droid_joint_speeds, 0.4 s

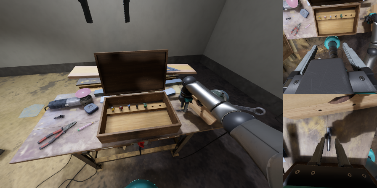R joints 40 39 -34 66 40 -92 -80, 458 -372 811, -1 -17 -99, -100 4 0, 31. L joints 147 2 -130 54 -26 104 -142, 400 19 1318, 0 0 -100, 0 -100 0, 80. Torso joints 279. Camera 92 -13 1334, 73 -12 -68, -16 -99 0

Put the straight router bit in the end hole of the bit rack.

[-0.01, -0.02, -0.02, -0.05, -0.01, 0.08, -0.09, 0.62, 0.00, 0.00, 0.00, 0.00, 0.00, 0.00, 0.00, 0.00, 0.000]
